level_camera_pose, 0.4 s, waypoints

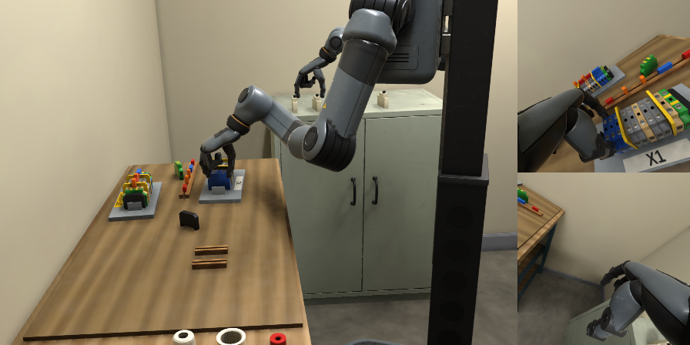R 168 373 1917, 0 100 1, -94 0 35, 47, tips 16 3 123, 27 89 125, 6 44 75, -13 40 67. L -134 474 1376, -2 100 3, 99 1 15, 24, tips 14 -16 123, 26 -70 125, 6 -45 64, -14 -43 56. Base. Camera 546, -1 33 94, 100 5 0
R542593729500600501406500535047t500500500i500500500m500500500r500500500 L466619594498600503599501515024t500500500i500500500m500500500r500500500 B500500500

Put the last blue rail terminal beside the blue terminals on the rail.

L465608596499600502599501510028t500503500i500498500
